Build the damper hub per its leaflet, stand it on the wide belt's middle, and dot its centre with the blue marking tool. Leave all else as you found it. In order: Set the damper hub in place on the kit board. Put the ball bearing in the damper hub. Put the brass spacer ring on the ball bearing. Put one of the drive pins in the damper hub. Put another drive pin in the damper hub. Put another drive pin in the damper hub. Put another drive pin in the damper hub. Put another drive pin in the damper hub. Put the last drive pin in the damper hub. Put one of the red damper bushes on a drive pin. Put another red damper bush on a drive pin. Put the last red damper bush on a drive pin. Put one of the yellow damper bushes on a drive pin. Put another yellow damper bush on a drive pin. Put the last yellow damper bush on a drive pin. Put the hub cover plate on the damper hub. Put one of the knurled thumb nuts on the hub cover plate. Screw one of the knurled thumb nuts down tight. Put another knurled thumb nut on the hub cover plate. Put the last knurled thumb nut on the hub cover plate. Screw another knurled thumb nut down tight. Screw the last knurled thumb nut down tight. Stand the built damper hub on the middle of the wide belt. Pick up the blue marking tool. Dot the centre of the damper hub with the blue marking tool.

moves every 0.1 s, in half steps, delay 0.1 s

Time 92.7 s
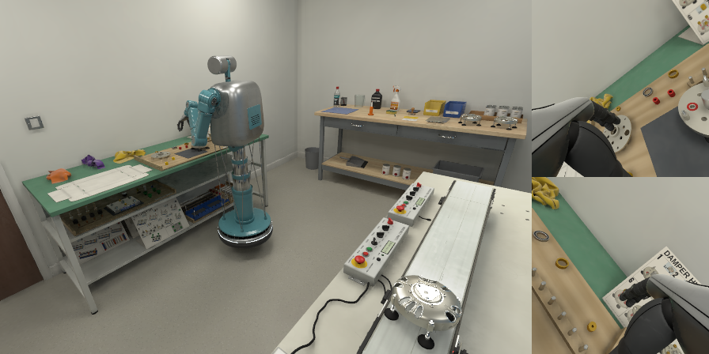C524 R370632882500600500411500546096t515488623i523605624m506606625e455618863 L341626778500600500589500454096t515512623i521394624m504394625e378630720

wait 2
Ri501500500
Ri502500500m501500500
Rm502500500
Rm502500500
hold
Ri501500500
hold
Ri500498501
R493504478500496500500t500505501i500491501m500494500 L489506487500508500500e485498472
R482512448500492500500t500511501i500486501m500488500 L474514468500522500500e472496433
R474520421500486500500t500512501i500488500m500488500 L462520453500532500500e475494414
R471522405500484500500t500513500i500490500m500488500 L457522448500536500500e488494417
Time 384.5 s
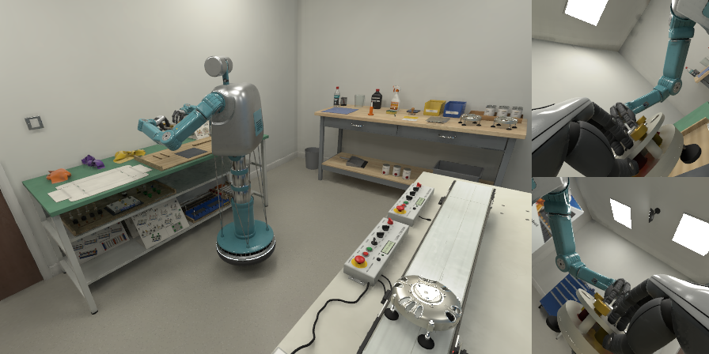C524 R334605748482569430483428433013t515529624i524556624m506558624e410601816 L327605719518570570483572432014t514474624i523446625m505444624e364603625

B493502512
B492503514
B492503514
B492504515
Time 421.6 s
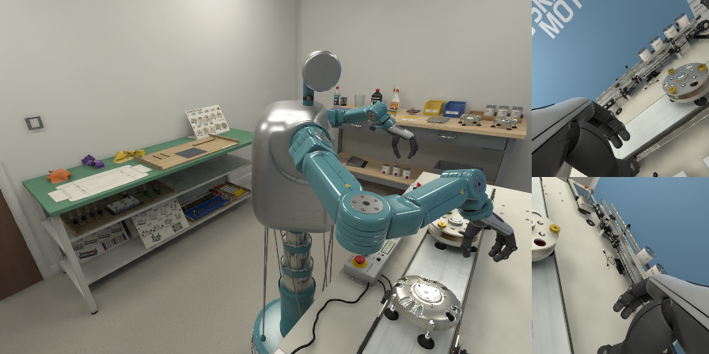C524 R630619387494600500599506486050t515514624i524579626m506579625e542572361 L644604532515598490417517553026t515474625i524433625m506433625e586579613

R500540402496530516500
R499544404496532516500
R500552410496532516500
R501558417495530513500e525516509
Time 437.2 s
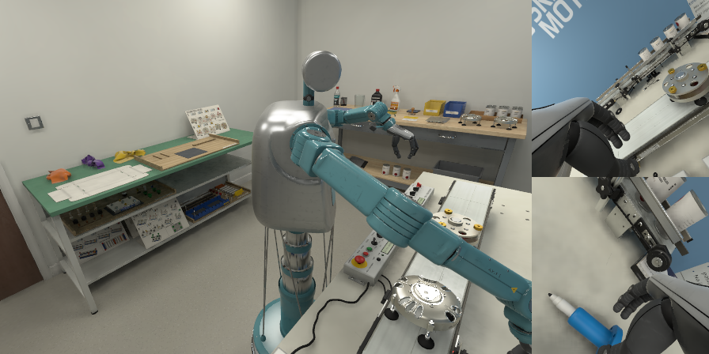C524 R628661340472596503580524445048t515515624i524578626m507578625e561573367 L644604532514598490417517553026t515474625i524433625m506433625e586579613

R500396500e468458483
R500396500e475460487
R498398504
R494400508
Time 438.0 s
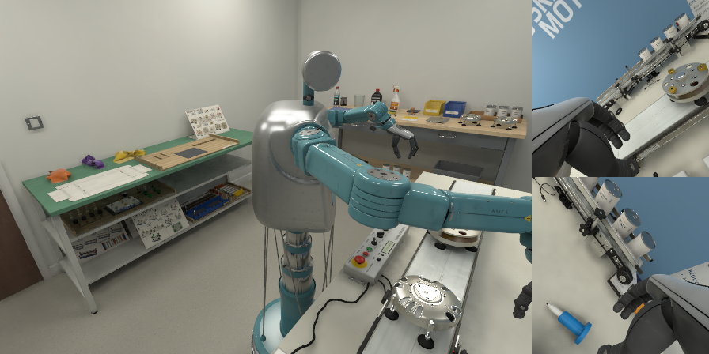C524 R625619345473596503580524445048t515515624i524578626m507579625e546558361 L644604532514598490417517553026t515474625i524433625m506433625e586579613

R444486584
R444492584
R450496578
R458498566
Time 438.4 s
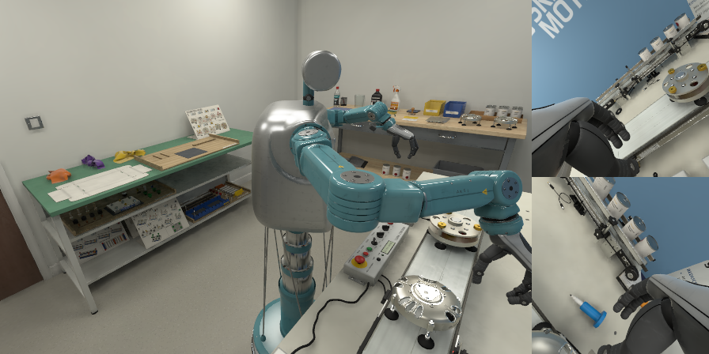C524 R613614362473596502580524444048t515515624i524578626m507579625e535559359 L644604532514598490417517553026t515474625i524433625m506433625e586579613

R475500539
hold
R499502502
hold
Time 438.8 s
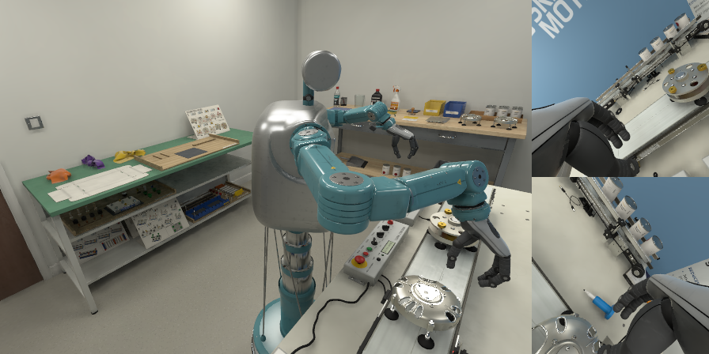C524 R608614371473596502580524444048t515515624i524578626m507579625e532559359 L644604532515598490417517553026t515474625i524433625m506433625e586579613

hold
hold
hold
hold
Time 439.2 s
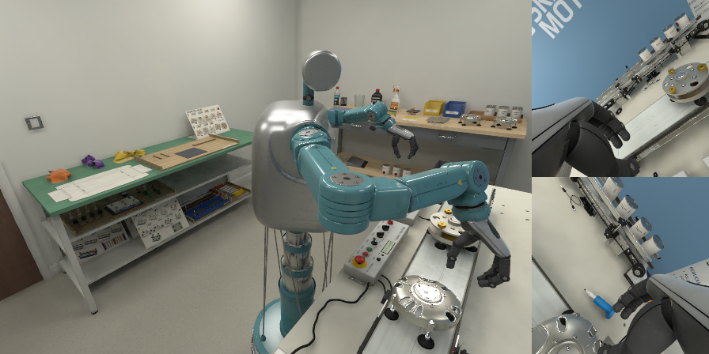C524 R608614371472596503579525445048t515515624i524578626m507579625e532559359 L644604532515598490417517553026t515474625i524433625m506433625e586579613

hold
hold
hold
hold
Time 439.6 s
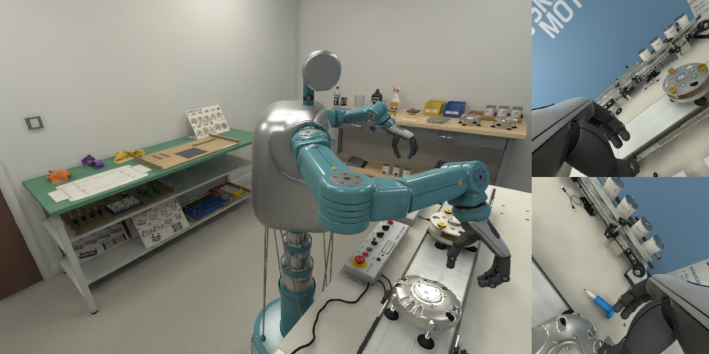C524 R608614371472596503579525445048t515515624i524578626m507579625e532559359 L644604532515598490417517553026t515474625i524433625m506433625e586579613

done
